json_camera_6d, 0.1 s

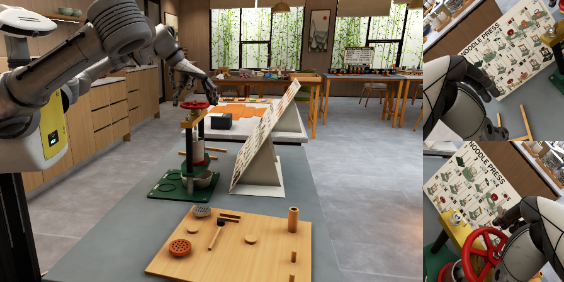R -56 -132 1064, 1 96 27, 97 -7 24, 104, tips 8 -17 129, 25 112 135, 7 116 133, -11 116 130. L -128 -235 1328, 1 96 29, -98 -5 20, 49, tips 13 -18 134, 25 -83 136, 7 -84 135, -11 -43 71. Base. Camera 492, -1 -96 -29
{"right": {"position": [-0.056, -0.132, 1.064], "rotation": [-0.250, -0.262, 0.932, 0.968, -0.075, 0.238], "gripper": 0.104, "thumb": [0.008, -0.017, 0.129], "index": [0.025, 0.112, 0.135], "middle": [0.007, 0.116, 0.133], "ring": [-0.011, 0.116, 0.130]}, "left": {"position": [-0.128, -0.235, 1.328], "rotation": [-0.211, 0.287, -0.934, -0.977, -0.053, 0.205], "gripper": 0.049, "thumb": [0.013, -0.018, 0.134], "index": [0.025, -0.083, 0.136], "middle": [0.007, -0.084, 0.135], "ring": [-0.011, -0.043, 0.071]}, "base": [0.000, 0.000, 0.000]}

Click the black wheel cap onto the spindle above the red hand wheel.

{"right": {"position": [-0.056, -0.144, 1.058], "rotation": [-0.250, -0.262, 0.932, 0.968, -0.075, 0.238], "gripper": 0.104, "thumb": [0.008, -0.014, 0.130], "index": [0.025, 0.117, 0.133], "middle": [0.006, 0.117, 0.133], "ring": [-0.011, 0.116, 0.129]}, "left": {"position": [-0.129, -0.235, 1.328], "rotation": [-0.211, 0.288, -0.934, -0.977, -0.054, 0.205], "gripper": 0.048, "thumb": [0.013, -0.018, 0.134], "index": [0.025, -0.083, 0.136], "middle": [0.007, -0.084, 0.136], "ring": [-0.011, -0.044, 0.070]}, "base": [0.000, 0.000, 0.000]}
